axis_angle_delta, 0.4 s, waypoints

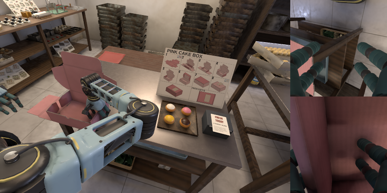R 460 -96 866, 0 2 -100, 3 100 2, 55, tips 19 -36 131, 19 35 131, -19 36 131, -19 -35 131. L 370 341 862, -1 -48 -88, -9 87 -48, 55, tips 19 35 131, 19 -36 131, -19 -34 131, -19 35 131. Base. Camera 44 -416 1447, 74 15 -66, 26 -96 8

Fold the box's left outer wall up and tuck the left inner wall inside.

right position: -0.1 -0.1 -0.6; rotation: -0.94 0.29 -0.16 1.0; gripper: 6.1; thumb: 0.0 0.0 0.0; index: 0.0 0.5 0.0; middle: 0.0 -0.4 0.0; ring: 0.0 0.1 0.0
left position: -0.2 -2.5 -4.1; rotation: -0.90 0.18 0.40 1.6; gripper: 5.6; thumb: 0.0 0.1 0.1; index: 0.0 0.0 0.0; middle: 0.0 -0.2 0.0; ring: 0.0 0.1 0.0
base: 0.0 0.0 0.0
